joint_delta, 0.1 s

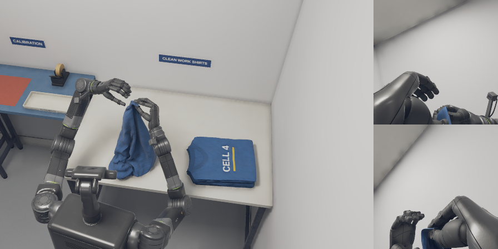R joints 60 7 -25 106 -149 22 -109, 540 29 1281, 21 95 23, 67 -31 67, 0, tips 15 40 125, 22 51 126, 5 51 126, -13 47 122, -28 49 110. L joints 88 21 -24 63 138 -74 -46, 525 79 1300, -13 -93 -34, 5 34 -94, 49, tips 15 -14 125, 21 -79 125, 4 -78 126, -12 -79 122, -27 -82 109. Torso joints 217. Base. Camera -467 -479 2444, 63 17 -76, 31 -95 4

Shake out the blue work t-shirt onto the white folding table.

Rt505534483i497480491m500491495r500500500l500501500 L500500500500500500500501t500500499i500500500m500498500r500500500l500500500
